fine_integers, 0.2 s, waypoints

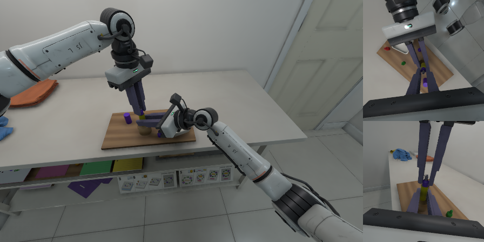R 551 165 74, 33 87 -37, 93 -36 -1, 21. L 551 164 129, 0 0 -100, -88 47 0, 17. Camera 151 3 471, 71 2 -70, 3 -100 0
55050,16475,7445,-17955,-12307,-12068,2065,55086,16401,12884,-16121,26960,-5,1701

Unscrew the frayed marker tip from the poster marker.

54994,16539,7360,-18001,-12328,-12004,0,55189,16216,12984,-21802,22672,-122,0
